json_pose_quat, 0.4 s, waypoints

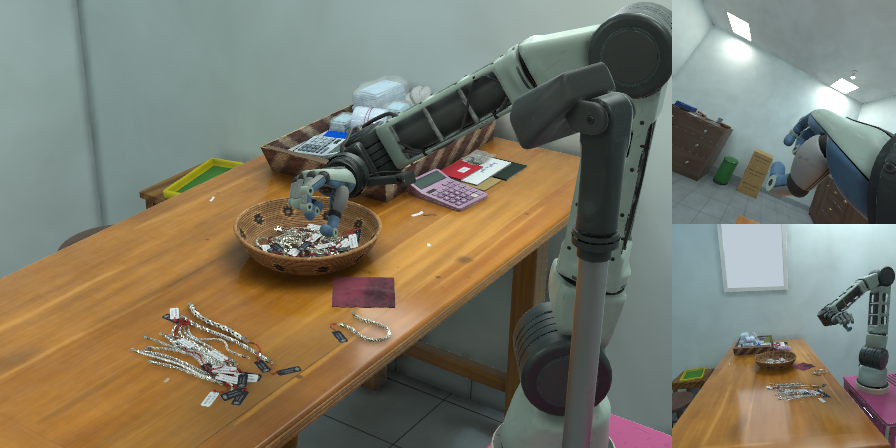R 516 183 301, -27 77 -58, 11 62 77, 16, tips 14 20 90, 14 59 92, 5 37 62, -8 34 55, -18 32 50. Camera -328 1245 951, 55 -72 -43, -80 -60 -1
{"arm": {"position": [0.516, 0.183, 0.301], "rotation": [0.148, 0.009, -0.889, -0.433], "gripper": 0.016, "thumb": [0.014, 0.020, 0.090], "index": [0.014, 0.059, 0.092], "middle": [0.005, 0.037, 0.062], "ring": [-0.008, 0.034, 0.055], "little": [-0.018, 0.032, 0.050]}}

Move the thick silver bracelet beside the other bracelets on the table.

{"arm": {"position": [0.539, 0.107, 0.217], "rotation": [0.007, 0.097, -0.949, -0.299], "gripper": 0.015, "thumb": [0.014, 0.019, 0.090], "index": [0.013, 0.059, 0.092], "ring": [-0.009, 0.034, 0.055]}}
